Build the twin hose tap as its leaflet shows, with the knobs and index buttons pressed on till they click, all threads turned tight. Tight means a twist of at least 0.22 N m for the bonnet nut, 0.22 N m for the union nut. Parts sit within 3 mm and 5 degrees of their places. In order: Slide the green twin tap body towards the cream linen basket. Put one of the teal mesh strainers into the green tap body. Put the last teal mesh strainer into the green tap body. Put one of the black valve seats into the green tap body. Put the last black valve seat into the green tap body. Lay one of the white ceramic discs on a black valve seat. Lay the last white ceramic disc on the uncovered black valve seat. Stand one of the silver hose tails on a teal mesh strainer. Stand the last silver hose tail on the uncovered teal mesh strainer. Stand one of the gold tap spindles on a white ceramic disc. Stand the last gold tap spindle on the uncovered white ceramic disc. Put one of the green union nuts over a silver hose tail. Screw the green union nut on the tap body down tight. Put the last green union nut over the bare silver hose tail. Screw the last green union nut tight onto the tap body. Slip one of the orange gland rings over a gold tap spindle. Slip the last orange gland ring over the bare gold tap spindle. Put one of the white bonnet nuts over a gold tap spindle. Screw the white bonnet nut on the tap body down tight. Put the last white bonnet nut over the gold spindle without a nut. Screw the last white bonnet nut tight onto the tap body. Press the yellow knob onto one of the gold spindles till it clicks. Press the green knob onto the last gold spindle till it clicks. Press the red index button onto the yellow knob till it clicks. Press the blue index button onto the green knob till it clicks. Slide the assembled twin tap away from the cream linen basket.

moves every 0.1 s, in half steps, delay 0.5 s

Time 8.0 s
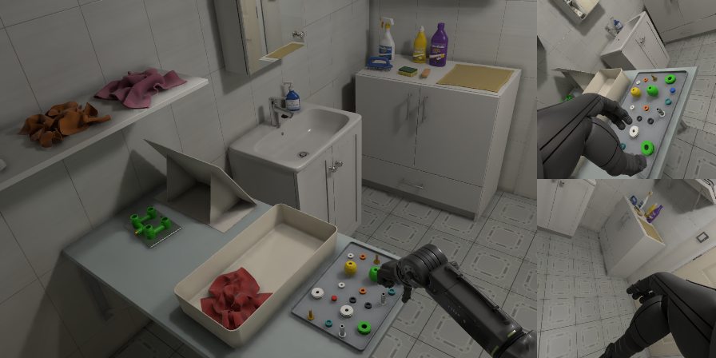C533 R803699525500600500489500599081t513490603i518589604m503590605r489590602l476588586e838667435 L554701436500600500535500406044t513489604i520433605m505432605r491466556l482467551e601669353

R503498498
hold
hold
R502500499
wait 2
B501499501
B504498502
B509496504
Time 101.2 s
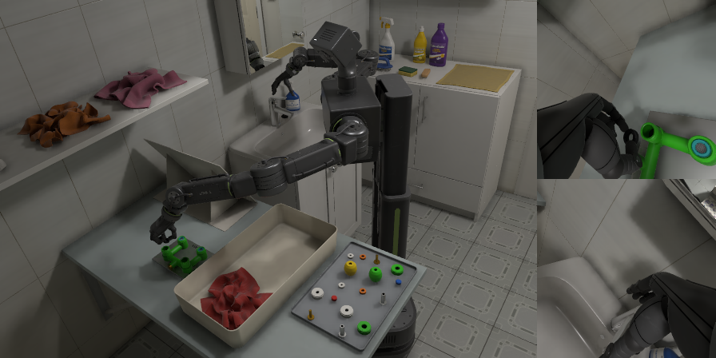C533 R497699745500600500410500543081t513490603i518589604m503590605r489590602l476588586e592667726 L388728531505600501598494519007t515476591i515449592m505463555r492465549l482466545e481667520

hold
hold
hold
L504504497498500508500
L504508497497500514500
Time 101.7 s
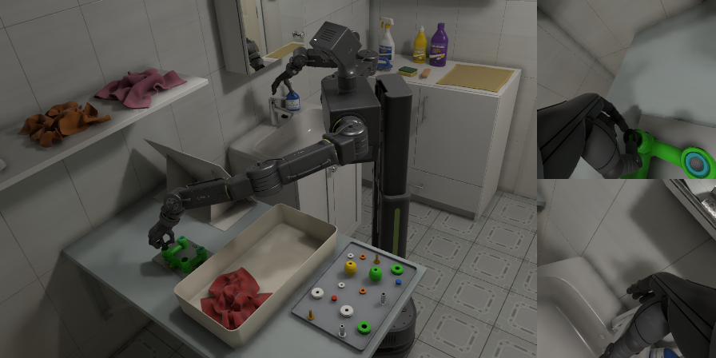C533 R497699745500600500410500543081t513490603i518589604m503590605r489590602l476588586e592667726 L385734533506600501598494519007t515476591i515449592m505463555r492465549l482466545e478672526

L505512496
L505512498500502509500
L503510499
L503508499
L503504499500500500500
hold
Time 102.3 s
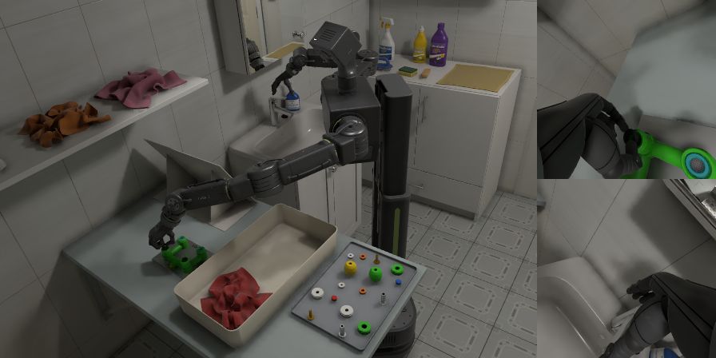C533 R497699745500600500410500543081t513490603i518589604m503590605r489590602l476588586e592667726 L385735533502600500598498519007t515476591i515449592m505463555r492465549l482466545e479672525

hold
Lt500498499
Lt500499500i500501499
Lt500501500i500499500
Lt500502500
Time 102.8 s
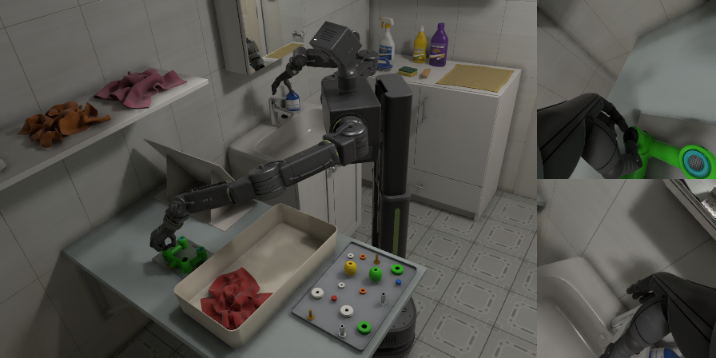C533 R497699745500600500410500543081t513490603i518589604m503590605r489590602l476588586e592667726 L385737533499600500598501519007t515476591i515448592m505463555r492465549l482466545e480673523

Lt500503500i500498500
Lt500503500i500497500
Lt500501500
Li500497500m500500502r500500502l500500501
Li499498500m500501504
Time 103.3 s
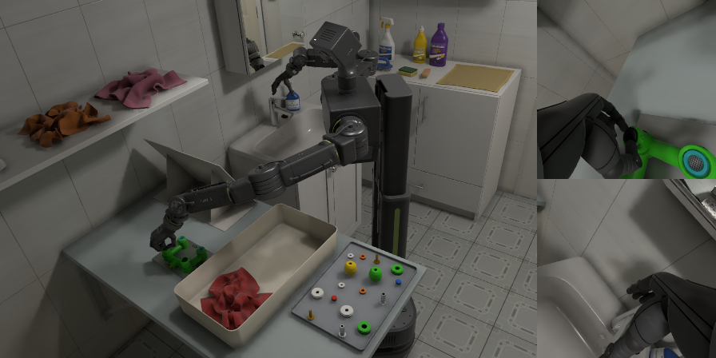C533 R497699745500600500410500543081t513490603i518589604m503590605r489590602l476588586e592667726 L385737533499600500598501519008t515476591i515448592m505463555r492465549l482466545e480673523

L501490498m500500504l500500501
L500482496m500500504r500500502l500500501
L499478486501500498500m500500503l500500501
L497478477l500500501
L493484471r500500502l500500501
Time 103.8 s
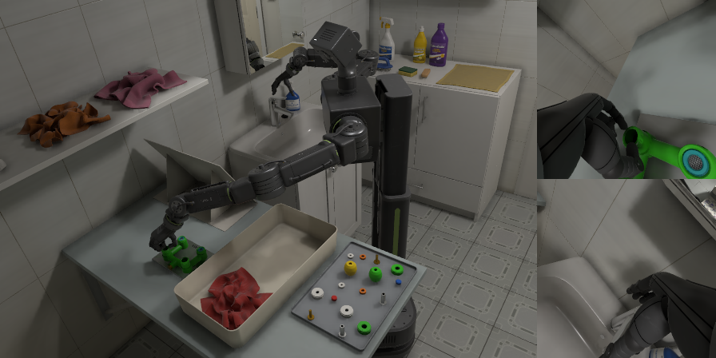C533 R497699745500600500410500543081t513490603i518589604m503590605r489590602l476588586e592667726 L385737533499600500598501519012t515479591i515444592m505463556r492465550l482466545e480673523

L493492471l500500501
L497498477
Lr500501502l501501502
hold
hold
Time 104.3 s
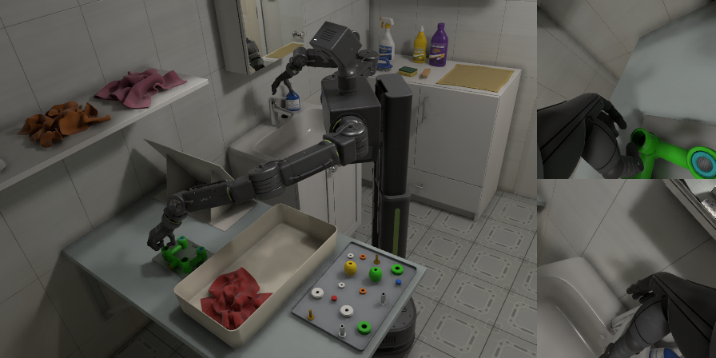C533 R497699745500600500410500543081t513490603i518589604m503590605r489590602l476588586e592667726 L384734531499600500598501519013t515478591i514443592m505463562r492465553l481466547e480672523

hold
L514490496t499502500i500498500
L525484491500502500500e514474467
L543472485501504498500
L558466482501508498500
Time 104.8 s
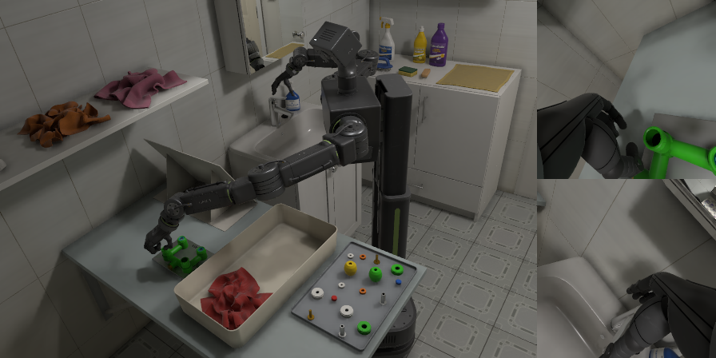C533 R497699745500600500410500543081t513490603i518589604m503590605r489590602l476588586e592667726 L383734527500600500598500519013t515478591i514443592m505463562r492466556l482467550e479673524

L574456477501510498500
L588448474500510500500
L600444469501512498500
L608446466501512498500
L596468471501512498500
L577492477501510498500
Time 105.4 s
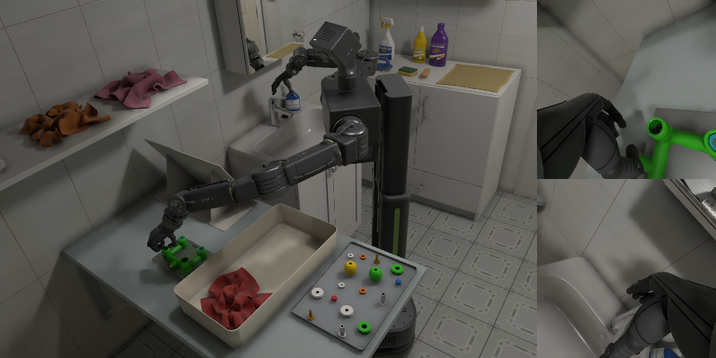C533 R497699745500600500410500543081t513490603i518589604m503590605r489590602l476588586e592667726 L389730525500600500599500517015t514480591i514441592m505463562r492466556l482467550e484668516

L547506485
hold
hold
L504500500
hold
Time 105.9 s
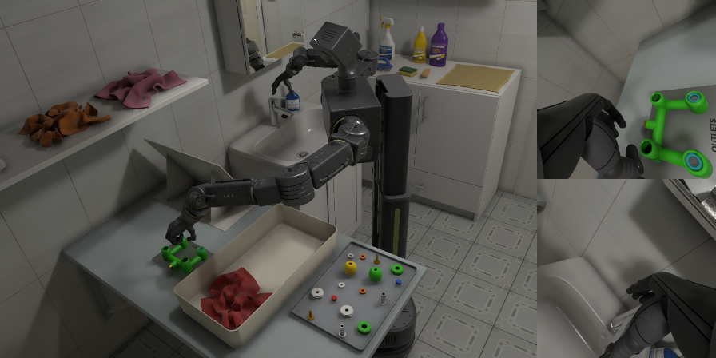C533 R497699745500600500410500543081t513490603i518589604m503590605r489590602l476588586e592667726 L408720519499600500600501509015t514480591i514441592m505463562r492466556l482467550e502661497

hold
B497499504
B487498515
B472495530
B459492545
